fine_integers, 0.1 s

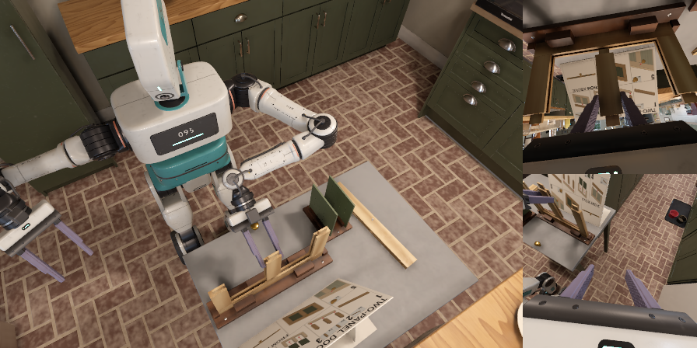R 372 -394 352, 49 24 -84, 42 -91 -2, 74. L 549 76 220, 84 4 -55, -5 100 0, 49. Base. Camera 848 -90 1171, -50 24 -83, 46 89 -2
37198,-39428,35209,-28192,-6095,-8287,7448,54870,7573,21996,-473,21469,295,4936,0,0,0

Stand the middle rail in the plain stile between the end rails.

37183,-39421,35214,-28193,-6098,-8290,7448,54864,7562,21144,-470,21463,287,3902,-22,-7,1
